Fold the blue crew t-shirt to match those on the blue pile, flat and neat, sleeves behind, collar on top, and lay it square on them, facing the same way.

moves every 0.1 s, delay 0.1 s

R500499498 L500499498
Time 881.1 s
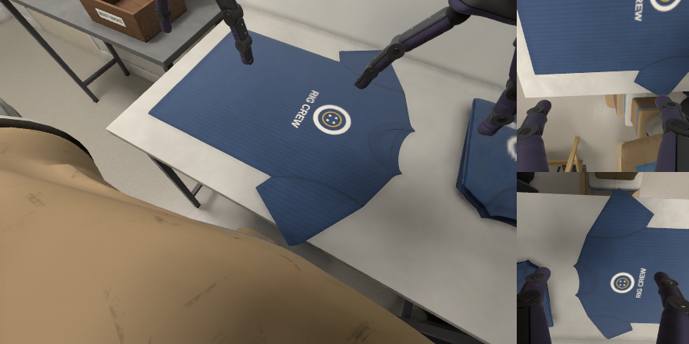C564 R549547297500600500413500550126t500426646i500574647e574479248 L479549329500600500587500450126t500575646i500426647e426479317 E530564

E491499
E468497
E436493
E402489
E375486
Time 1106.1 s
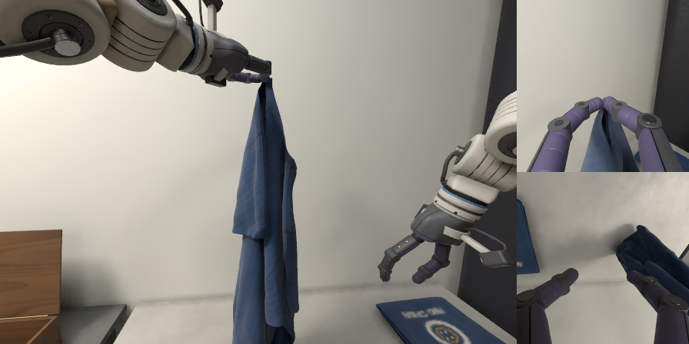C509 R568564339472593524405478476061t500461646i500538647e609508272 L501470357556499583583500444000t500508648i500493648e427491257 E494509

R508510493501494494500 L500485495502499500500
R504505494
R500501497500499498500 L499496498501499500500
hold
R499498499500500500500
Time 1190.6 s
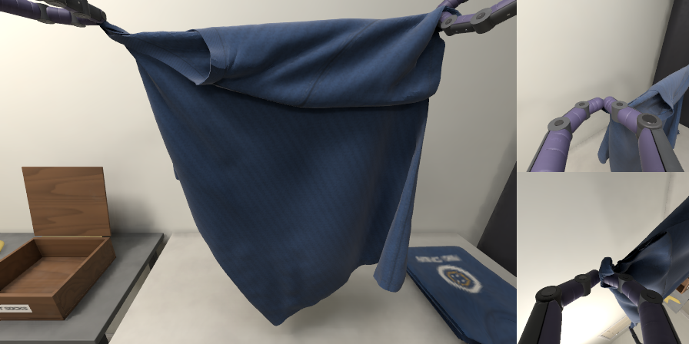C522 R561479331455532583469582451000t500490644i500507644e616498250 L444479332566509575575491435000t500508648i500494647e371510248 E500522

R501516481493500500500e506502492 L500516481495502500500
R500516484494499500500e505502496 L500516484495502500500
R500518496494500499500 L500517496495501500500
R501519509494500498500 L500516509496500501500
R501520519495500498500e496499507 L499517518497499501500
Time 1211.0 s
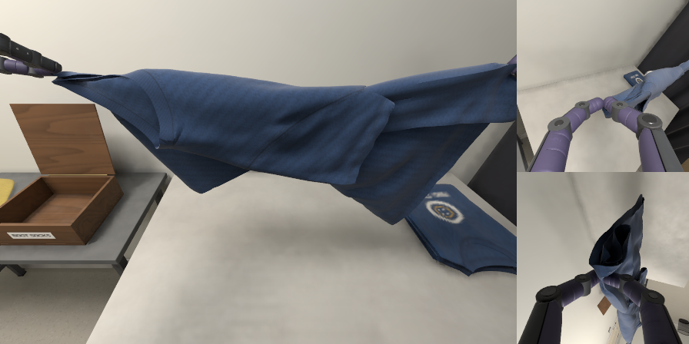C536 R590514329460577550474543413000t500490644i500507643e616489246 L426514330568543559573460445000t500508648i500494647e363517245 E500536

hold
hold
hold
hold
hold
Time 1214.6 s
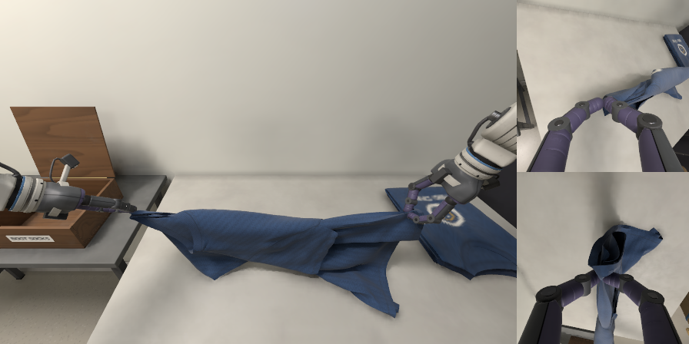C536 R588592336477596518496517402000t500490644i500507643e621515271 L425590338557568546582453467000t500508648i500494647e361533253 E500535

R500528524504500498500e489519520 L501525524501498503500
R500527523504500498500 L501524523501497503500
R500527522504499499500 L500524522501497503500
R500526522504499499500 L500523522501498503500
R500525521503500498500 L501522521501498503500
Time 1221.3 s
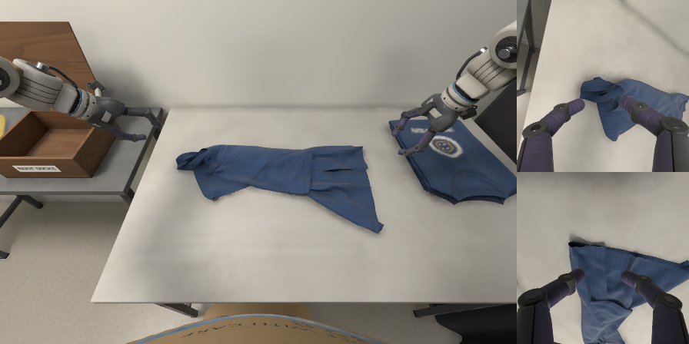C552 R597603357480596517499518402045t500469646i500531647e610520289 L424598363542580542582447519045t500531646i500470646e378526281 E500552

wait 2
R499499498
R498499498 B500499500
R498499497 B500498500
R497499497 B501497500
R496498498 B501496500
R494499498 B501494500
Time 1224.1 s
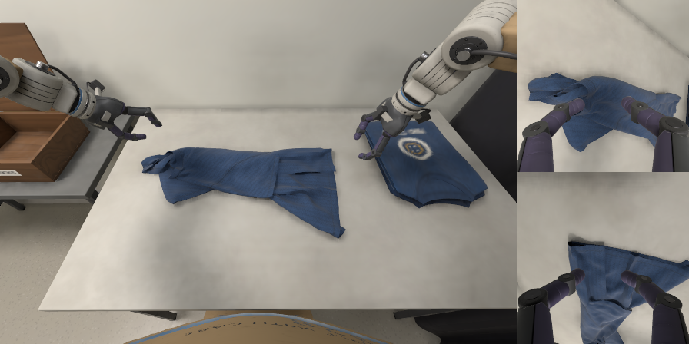C552 R569603353480596517500517402045t500469646i500531647e605519292 L424598363542580542582447519045t500531646i500469646e378526281 E500552

R483499497 B502482500
R483499496 B502482500
R483499496 B503483499
R483499496 B503484499
R483499496 B502483500
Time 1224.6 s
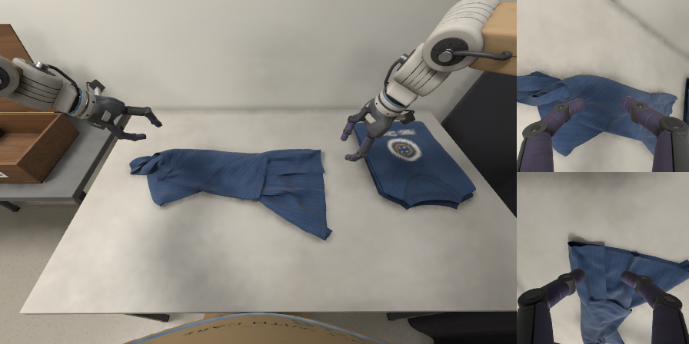C552 R560603352480596517500518402045t500469646i500531647e601519294 L424597363542580542582447519045t500531646i500470646e378526281 E500552

R484498496 B502484500
R484498496 B502484500
R485499497 B502484499
R486499497 B502485499
R487499496 B502486500
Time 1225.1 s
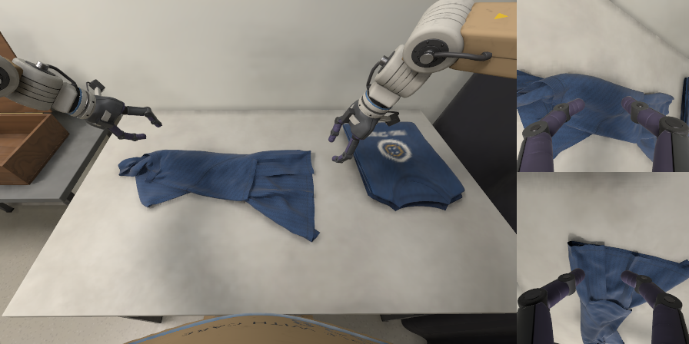C552 R551603350480596517500517402045t500469646i500531647e597519296 L424598363542580542582447519045t500531646i500469646e378526281 E500552

R487499496 B502487500
R487498497 B502487500
R488498497 B502488500
R489499497 B502488500
R490499497 B502489500
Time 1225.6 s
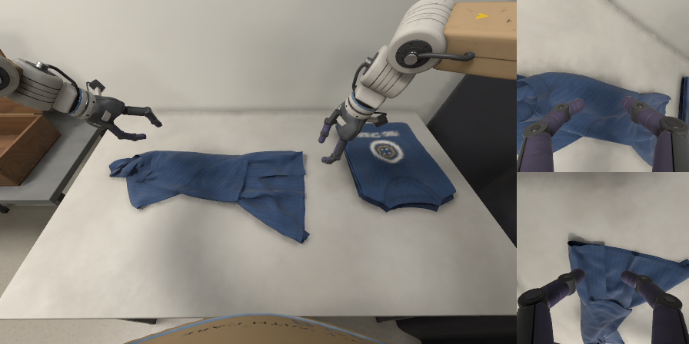C552 R543602349480596517500517402045t500469646i500531647e592519297 L424598363542580542582447519045t500531646i500470646e377526281 E500552

R491499497 B501490500
R492499497 B501491499
R492499497 B501492499
R493499498 B501493500
R495498498 B501494500
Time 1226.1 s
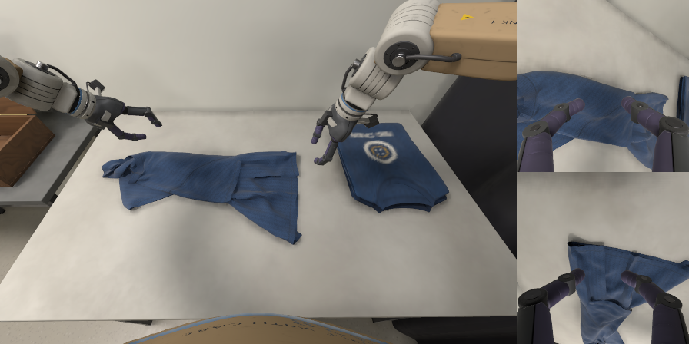C552 R538603349480596517500517402045t500469646i500531647e589520299 L424598363542580542582447519045t500531646i500470646e377526281 E500552

R496498498 B501496500
R497499498 B501497500
R498499498 B500497500
R499499498
hold
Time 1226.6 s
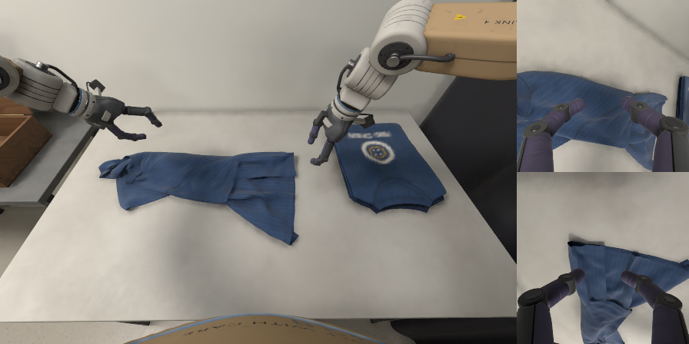C552 R536603348480596517500517402045t500469646i500531647e588520299 L425598363542580542582447519045t500531646i500470646e378526281 E500552

hold
hold
hold
Rt500501500i500499500 L502498498t500499500
R500499500502497499500t500503499i500495499 L509499493498497499500t500497500i500504500
R499500503503493497500t500510498i500486497 L516499488495494499500t500490498i500514497
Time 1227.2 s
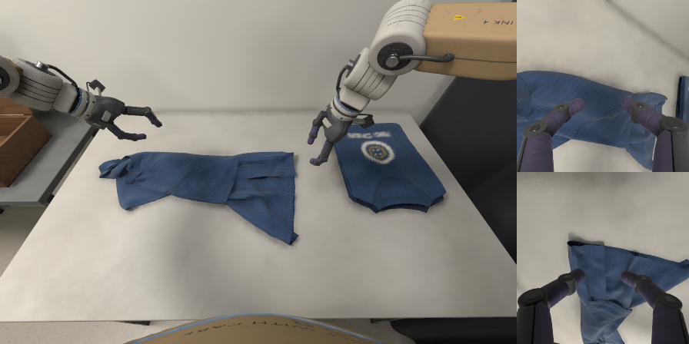C552 R536603348480596517500517402045t500469646i500530647e588520299 L425598363542580542582447519045t500531646i500470646e378526281 E500552

R499501504504491496500t500504499i500494499 L520500485493492499500t500496499i500506499
R499501505504491496500t500498501i500503501 L522500484492492498500t500502501i500497501
R499501504505490496500 L524501482492491497500
R498501505505489496500 L525501481491491497500
R498501505505489495500 L527500480490490498500
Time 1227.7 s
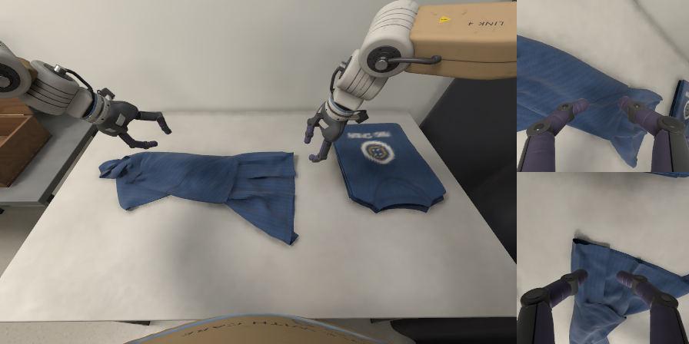C552 R535604351483596521516523404037t500472646i500526646e584519300 L434599356540583538577447536038t500528646i500473646e379525282 E500552

R498501506506489495500 L528501480490490498500
R498502506506488495500 L529501479490489497500
R498502506506486495500 L531502477489489497500
R498502507506486494500 L531501476489489497500
R498501507507486494500 L532502476489488497500
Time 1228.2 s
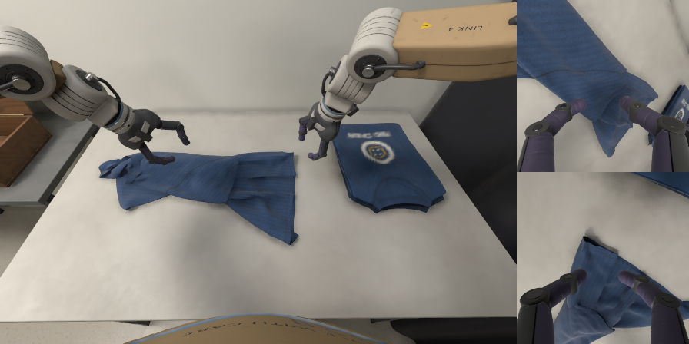C552 R533605355486595526540530413040t500472646i500528647e580519300 L449600345537588530565452559041t500529646i500472646e385525287 E500552

R497502507507486494500 L533502476488487497500
R497502507507486494500 L534502475488487497500e522498514
R497502507507486494500 L533502475488488497500
R497502507507485494500 L533502476488488497500
R496506506506486493500 L532507478490489497500
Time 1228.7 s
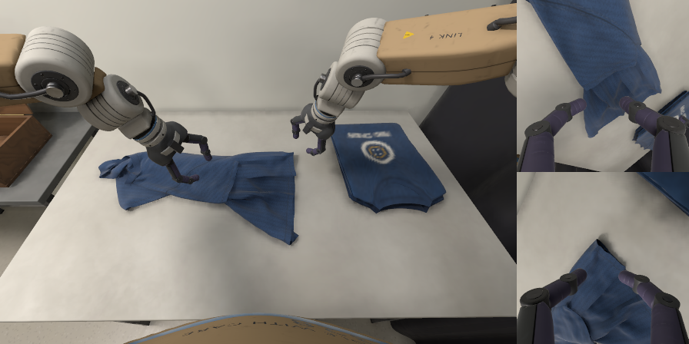C552 R532607359489593534562533429040t500472646i500528647e576519301 L464602334536591521548463579041t500529646i500472646e394524293 E500552

R496510505505487492500 L531512480492491498500
R495512504505487491500 L531515481493491499500
R495512504505487491500 L530515483493492499500
R495512504504487491500 L530516482493492499500
R496511504504487491500e487514502 L528515483494492499500
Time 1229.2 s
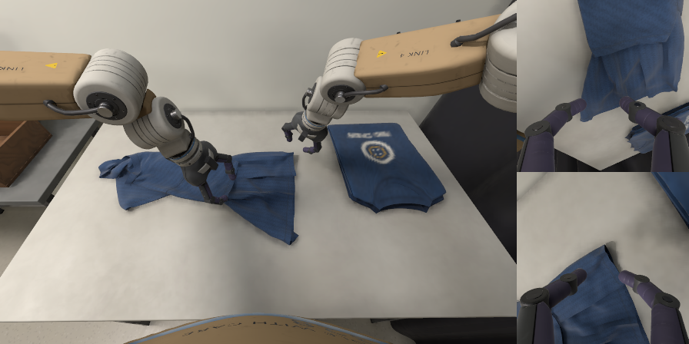C552 R529613363493591541584527453040t500472646i500528647e569521302 L482609322537592511529477593041t500529646i500472646e407529300 E500552

R496511504504487491500e490517502 L528514483494492499500
R496511503504488492500e491517502 L528514483494493499500
R496510503504489493500e493515501 L526513484494493499500
R496509503504489493500e494516501 L524512485495493500500
R496509502504490493500e494516501 L523511485495494500500
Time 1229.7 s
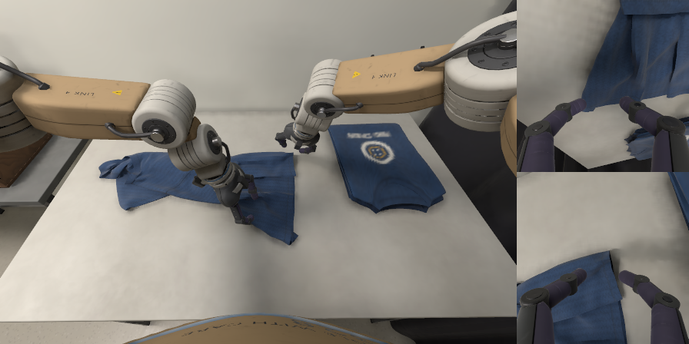C552 R527619366497589546595516475040t500472646i500528647e564528303 L497617314537593506515488598041t500529646i500472646e420536303 E500552

R496509502504490493500e493516500 L522511486495494499500e513507500
R496508502504490493500e493514500 L521511487496494499500e520510500
R497507502503491494500e493512499 L520509488496495500500e518513499
R497507502503492495500e495512498 L518509488496495500500e517512499
R498506502503493496500e495511500 L516507490497495499500
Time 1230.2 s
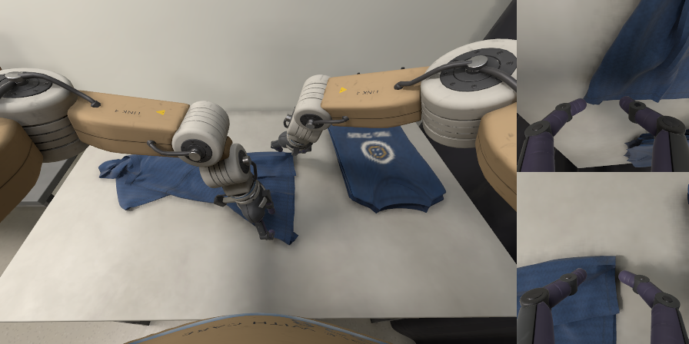C552 R525624368500586551600504493040t500472646i500528647e561535303 L509624307537593501505497600041t500529646i500472646e432542303 E500552

R498503500502496497500e497507499 L510504493498497499500
hold
R500498499
L499499499
hold
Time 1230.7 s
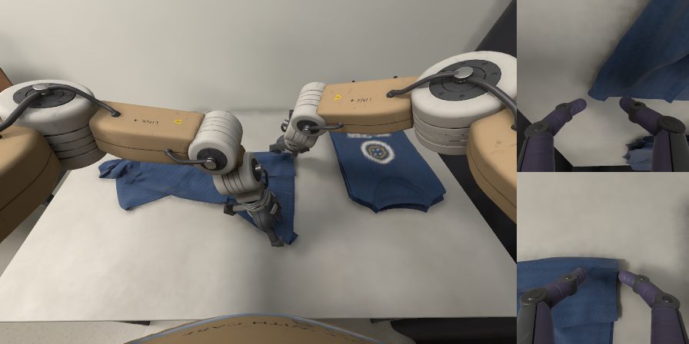C552 R524626369500585553600500500040t500472646i500528647e560537303 L513626304537593500500500600041t500529646i500472646e436544303 E500552

hold
L499499499
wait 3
R499505500 L502506500
R498512501 L504513501
R497514501 L506515501
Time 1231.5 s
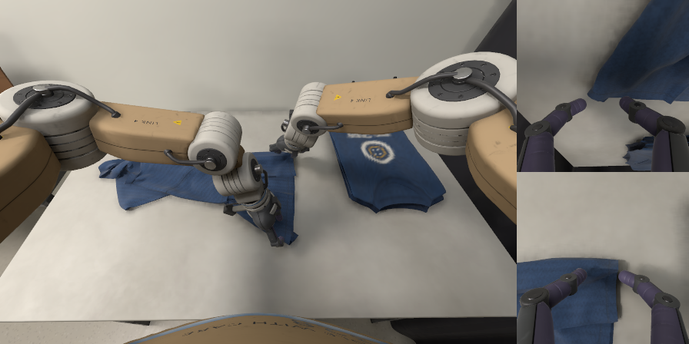C552 R524627370500585553600500500040t500472646i500528647e559538303 L513627305537593500500500600041t500529646i500472646e436545303 E500552

R497514501 L506514500
R498511501 L504512500
R499508500e497515497 L503509499
R500507500 L503507499
R501507501 L503507499
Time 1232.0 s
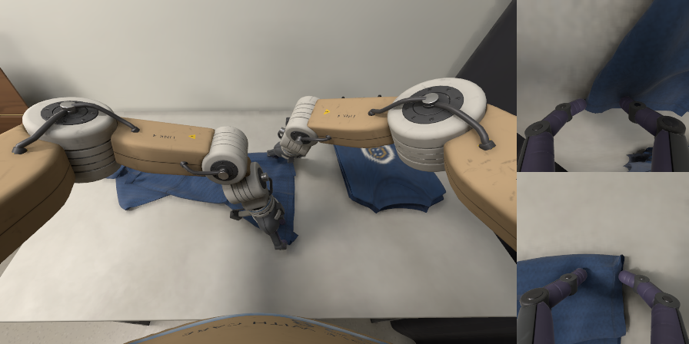C552 R523634371500585553600500500040t500472646i500528647e556545301 L516634305537593499500500600041t500529646i500472646e439550302 E500552

hold
L500502498
Lt500502500
hold
Rt500505500i500495500 Lt500496500i500505500
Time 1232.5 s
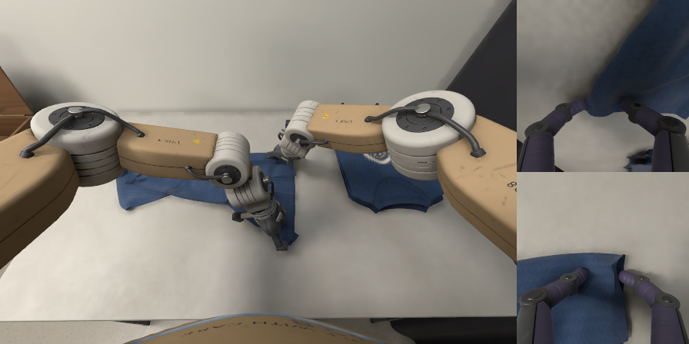C552 R523637372500585553600500500039t500472646i500528647e555548301 L517636306538593501500499600041t500529646i500472646e440551301 E500552

Lt500494500
Rt500505500i500495500 Lt500496500
Rt500505500i500495500 Lt500496500i500505500
Rt500506498i500490497
Rt500518493i500473489 Li500504500
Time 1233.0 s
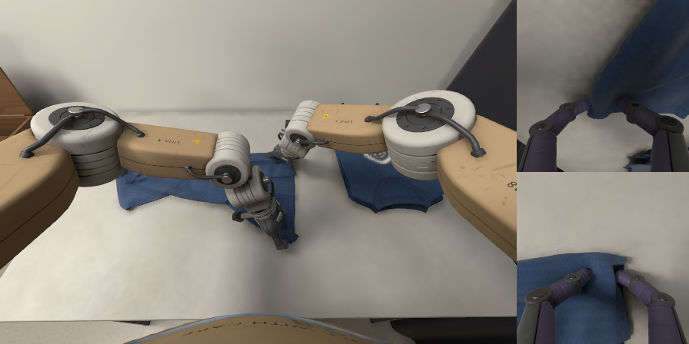C552 R523637372500585553600501500029t500477646i500522647e556548301 L517636306538593501500499600032t500525645i500476646e440551301 E500552

Rt500527487i500462479 Lt500497501
R501499498t500520492i500474487 Lt500497501
Rt500511497i500487495 Lt500496499i500507498
Rt500506499i500493498 Lt500484494i500524490
Rt500503500i500496500 Lt500476489i500535481
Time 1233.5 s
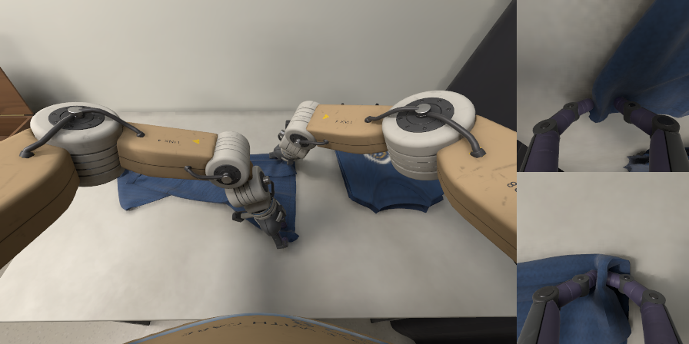C552 R523637372500585553600500500002t500489643i500507642e556548301 L517636306538593501500499600020t500520645i500483645e440551301 E500552

Rt500504499 Lt500479491i500529484
Rt500513494i500482491 Lt500478489i500528482
Rt500524487i500469480 Li500529482
Rt500526485i500466476 Lt500477488i500530481
Li500531480
Ri500466477 Lt500476487
Li500531479
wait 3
R499491499 L498492499
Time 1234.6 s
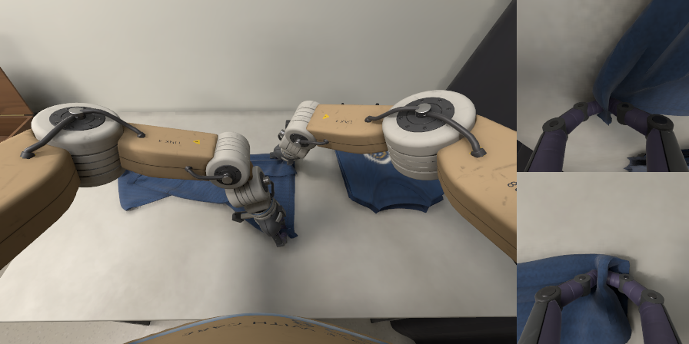C552 R523637372500585553600500500001t500490644i500507643e556548301 L517637305538593500500500600000t500512643i500495642e440551301 E500552

R498483500 L496483500
R497477501 L495478500
R497475500 L495477499
R497475500 L495475500
R497475500 L495475500
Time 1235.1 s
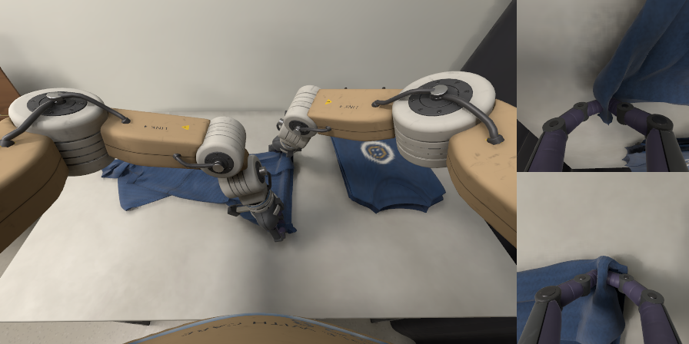C552 R521628372500585553600500500001t500490644i500507643e556542302 L514628306538593500500500600000t500512643i500495642e437547302 E500552

R497474500 L495474500
R496473500 L495473500
R496472500 L494472500
R496471500 L493471500500501501500
R497470500500502502500 L488470501503503501500
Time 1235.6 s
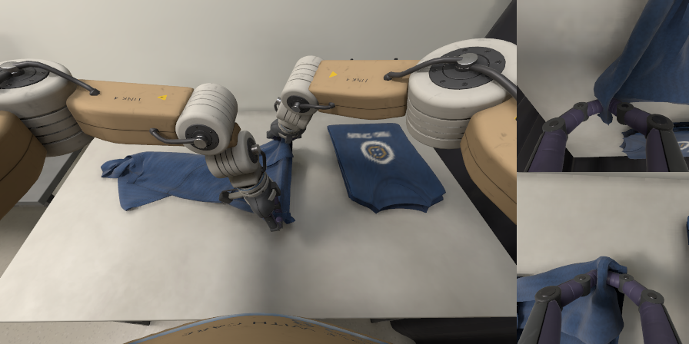C552 R519614373500585553600500500001t500490644i500507643e556534302 L512614306538593500500500600000t500512643i500495642e434538303 E500552

R498471499500504504500 L483471502505506500500
R499470499501505506500 L479470502507508500500
R499469498501505507500 L477470502508510501500
R500469498501506507500 L477470502508510501500
R500467499501506507500 L476468503508510501500e475475493
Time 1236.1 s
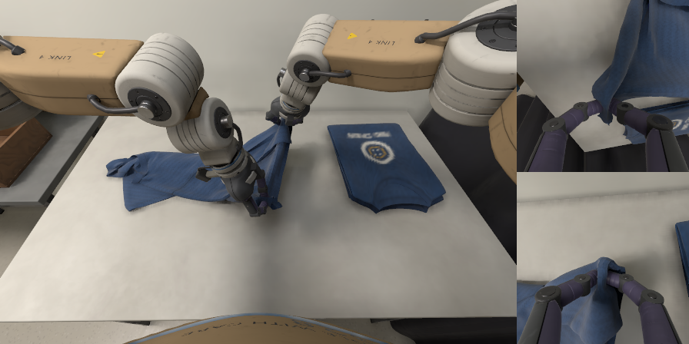C552 R518599374496584554599510492001t500490644i500507643e559525302 L502599308537593506513488598000t500512643i500495642e424527303 E500552

R499467499501506508500 L475467503509511501500
R499468498501507508500 L475467503509511501500
R499467498501507508500 L474467504509510501500
R499466498501507508500 L473466504509511501500
R500465498501507508500 L474466503509511501500
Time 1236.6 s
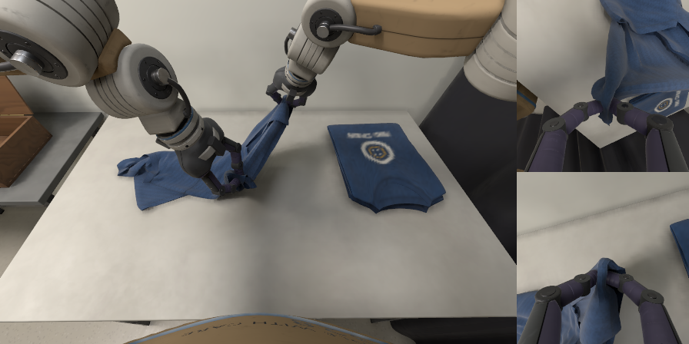C552 R517583374491582557596523482001t500490644i500507643e564516300 L489583311538591514530474592000t500512643i500495642e410515298 E500552

R500465498502507508500 L474465503509511501500
R499464498502507508500 L473464503510511501500
R500464499501507508500 L473464504510512501500t500475486
R502464497501507509500 L475464506511511502500e477484477
R504464495502507509500 L478464509513510504500e484478475
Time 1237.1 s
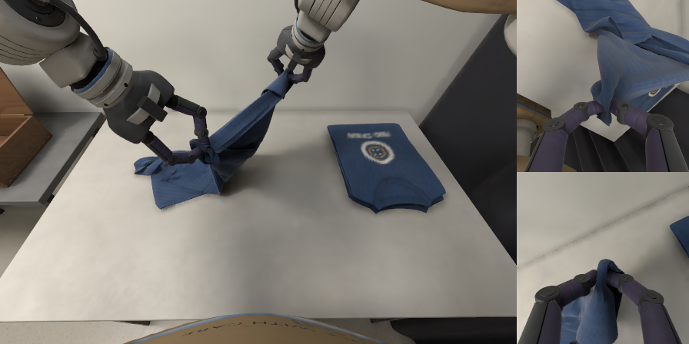C552 R517563374487579560587538469000t500490644i500507643e567508298 L473563314542588523549457576000t500512643i500495642e394507288 E500552

R507462494503507510500 L482463513515509505500i500531479e490478478
R510462493503507511500 L485462515516509506500e495481482
R511463492502507511500 L486462517517509507500e496480481
R510464492502507510500 L486464517517508507500e496483481
R509463492503507510500 L485463516517508506500
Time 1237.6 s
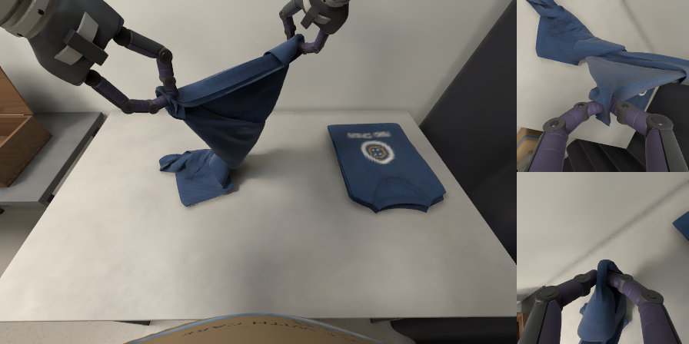C552 R520544371480573566574555461000t500490644i500506643e575501294 L464544323539583540566445551000t500512644i500495642e388496275 E500552

R509464492503507510500e512484488 L485463516517508506500
R509462492503507511500e512482487 L484462517518508506500
R509463492502507511500t500526485e510486488 L485463516518508506500
R510463492502507511500e509486487 L485463516518508506500i500531479
R510463492503507510500e508485487 L485464517518508506500
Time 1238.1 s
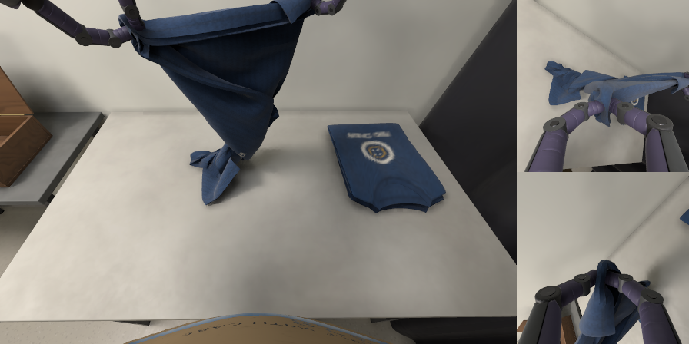C552 R523526368476566572558569456000t500489644i500506643e582493288 L456526332538573557576440525000t500512644i500496642e385491268 E500552

R510463492503507510500e507486487 L484464517518508506500
R509465493503507510500e505486486 L485465516517508506500t500474485i500531478
R509465493503507510500e504487486 L485464516517508506500
R509464492503506510500 L487464515517507506500
R507464493504503508500 L492464512515504506500
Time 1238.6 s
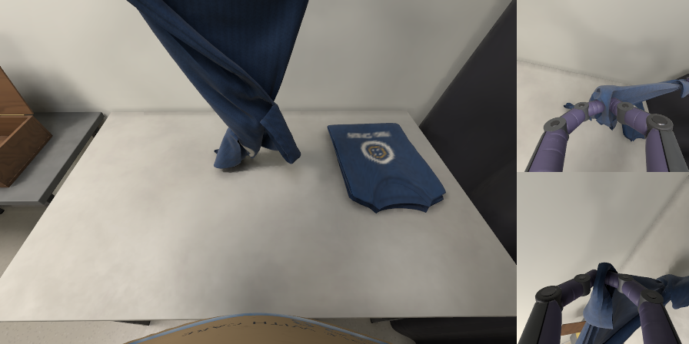C552 R528506364474556578536581454000t500489644i500506643e586485280 L447506343541555572585448492000t500513644i500496642e381492263 E500552

R505463495507502507500 L496463509513502506500
R505464496508501506500 L499463507512501506500
R505463495508501506500 L500463507513501505500
R505465495507501506500 L500464507512500505500
R504465496508501506500 L499464507512500505500
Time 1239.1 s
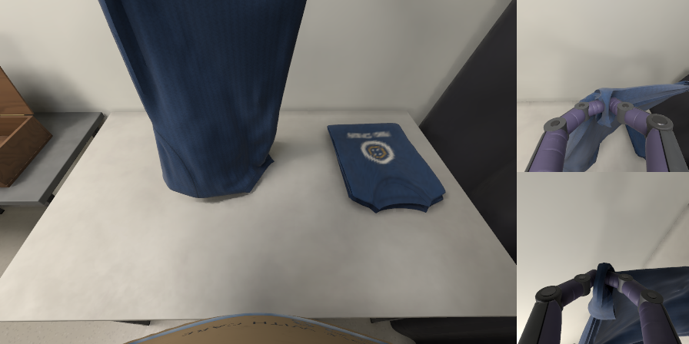C552 R529487362470543585524590463000t500489644i500506643e588481275 L445487348540542582589461477000t500513644i500496642e384488262 E500552

R504467496508500506500 L499466507512501505500
R505467496507500506500 L499467507512501505500
R505467496507501505500 L499467507511500505500
R504469496507501505500 L499468506511500505500
R504470496507501505500 L499470505511500505500t500473485
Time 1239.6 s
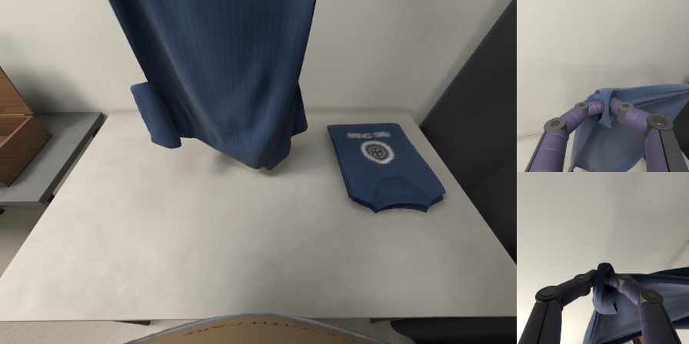C552 R531469361467530590514595474000t500489644i500506643e589479272 L444469353538529588592475469000t500513644i500496642e388484261 E500552

R504471496507501505500 L499471505510500504500
R504472496506501505500i500467477 L499472506509500504500
R504473497506501504500 L499473506509501504500
R504475497506500504500 L499474505509501503500
R503476497506500504500 L499475504509500503500
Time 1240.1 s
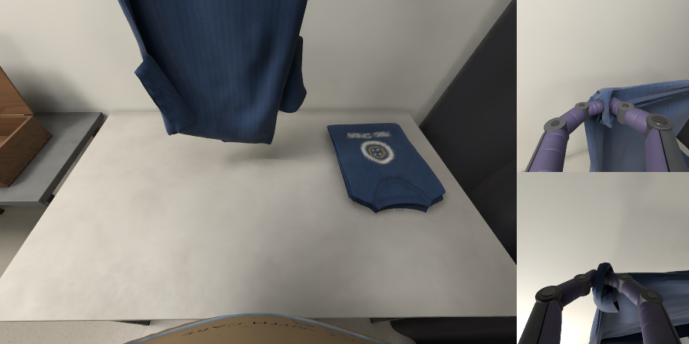C552 R531455360466517592506599484000t500489644i500506643e588477269 L444455357538517591593488464000t500513644i500497642e393480261 E500552

R504477497505501504500 L499477504508500503500
R503479497505501503500 L500479504507500503500
R503486497 L499486502505500502500
hold
L500498499
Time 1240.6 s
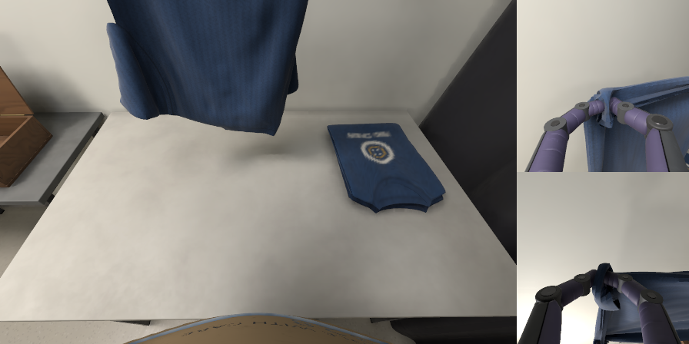C552 R532445359465509593500600491000t500489644i500506643e587475268 L443445359538508592593497462000t500513644i500497642e397478262 E500552

hold
hold
hold
hold
hold
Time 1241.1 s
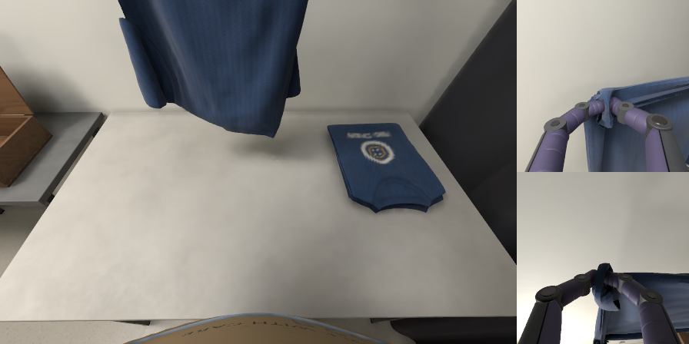C552 R532445359465508593500600491000t500489644i500506643e587475267 L443445359538508592593497462000t500513644i500497642e397478262 E500552

hold
E500498
E500483
E500455
E500423
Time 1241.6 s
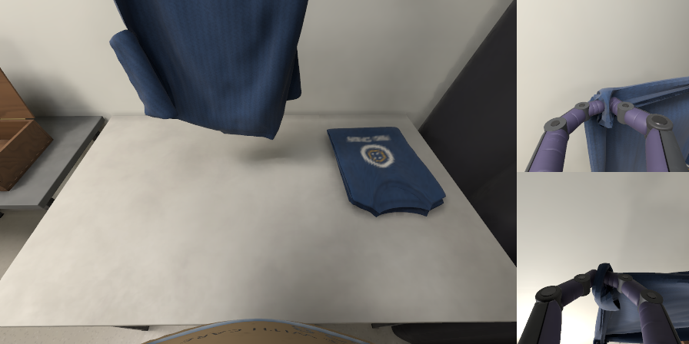C551 R532446359465508593500600491000t500489644i500506643e587475267 L443446359538508592593497462000t500513644i500497642e397479261 E500551

E500401
E500399
E500419
hold
hold
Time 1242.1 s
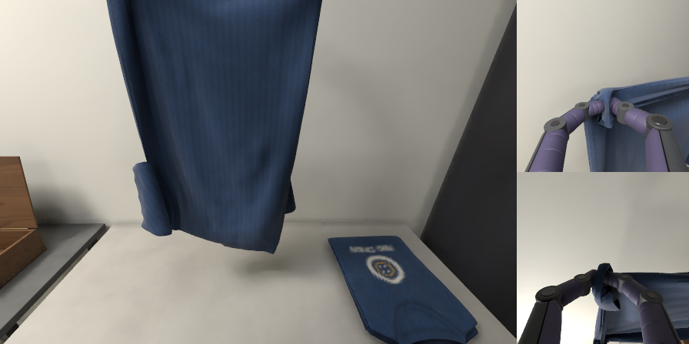C526 R532456354466508594500600491000t500489644i500506643e587486263 L444456355538508592593497462000t500513644i500497642e397489257 E500525

hold
hold
hold
hold
hold
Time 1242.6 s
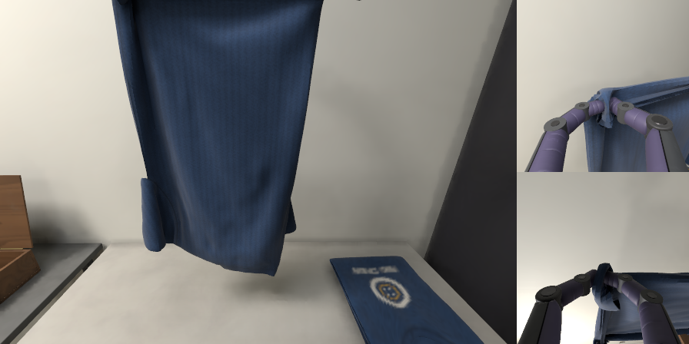C521 R532458354466508594500600491000t500489644i500506643e587488262 L444458354538508592593497462000t500513644i500497642e397491257 E500521

hold
hold
hold
hold
hold
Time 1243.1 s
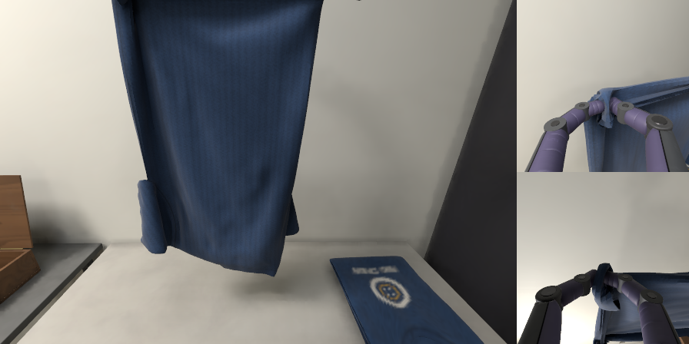C521 R532458354466508594500600491000t500489644i500506643e587488262 L444458354538508592593497462000t500513644i500497642e397491257 E500521

hold
hold
hold
hold
hold
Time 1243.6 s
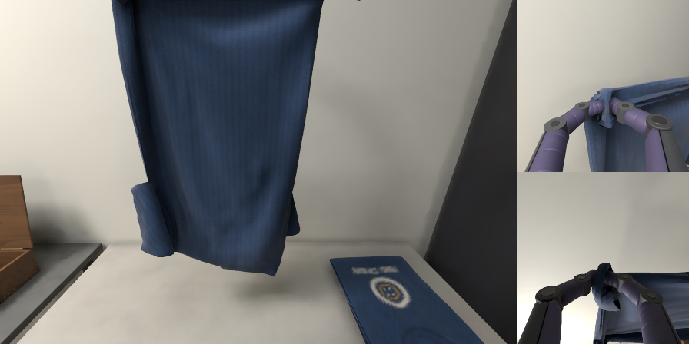C521 R532458354466508594500600491000t500489644i500506643e587488262 L444458354538508592593497462000t500513644i500497642e397491257 E500521

hold
hold
hold
hold
hold
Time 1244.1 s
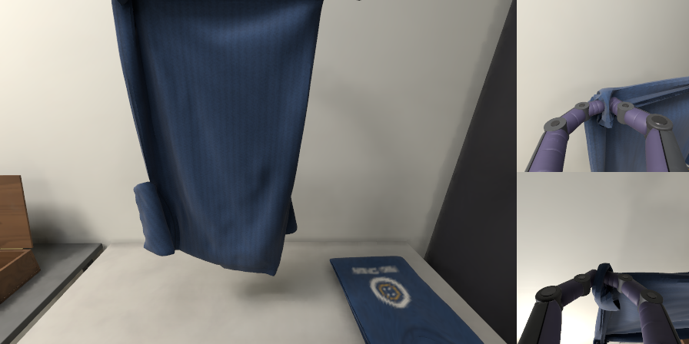C521 R532458354466508594500600491000t500489644i500506643e587488262 L444458354538508592593497462000t500513644i500497642e397491257 E500521

hold
hold
hold
hold
hold
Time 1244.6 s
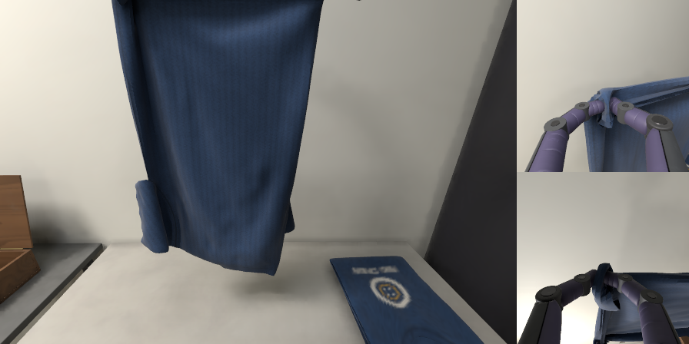C521 R532458354466508594500600491000t500489644i500506643e587488262 L444458354538508592593497462000t500513644i500497642e397491257 E500521

hold
hold
hold
hold
hold
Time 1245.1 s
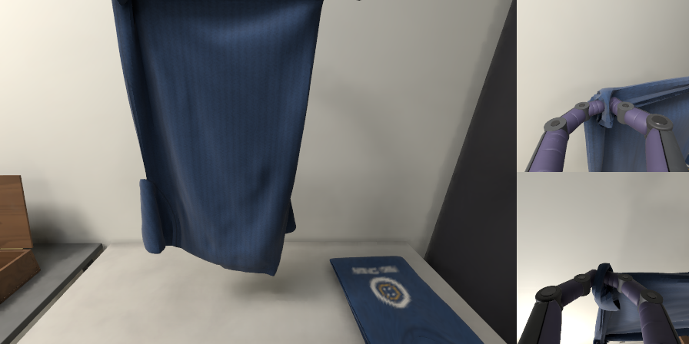C521 R532458354466508594500600491000t500489644i500506643e587488262 L444458354538508592593497462000t500513644i500497642e397491257 E500521

hold
hold
hold
hold
hold
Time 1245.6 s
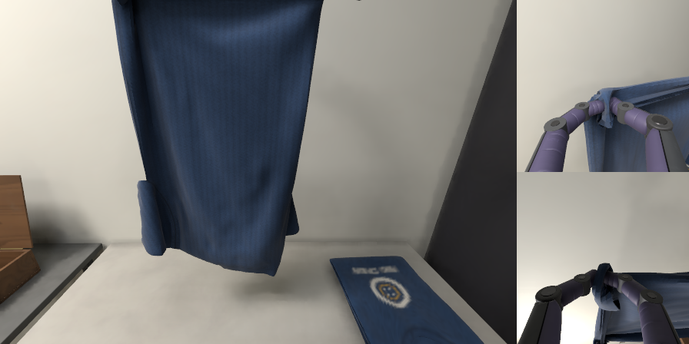C521 R532458354466508594500600491000t500489644i500506643e587488262 L444458354538508592593497462000t500513644i500497642e397491257 E500521

hold
hold
hold
hold
hold
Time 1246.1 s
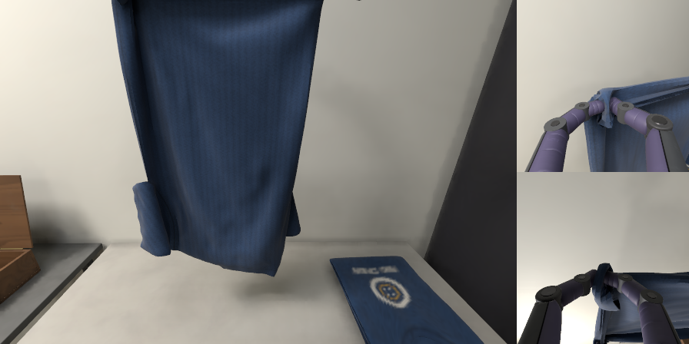C521 R532458354466508594500600491000t500489644i500506643e587488262 L444458354538508592593497462000t500513644i500497642e397491257 E500521

hold
hold
hold
hold
hold
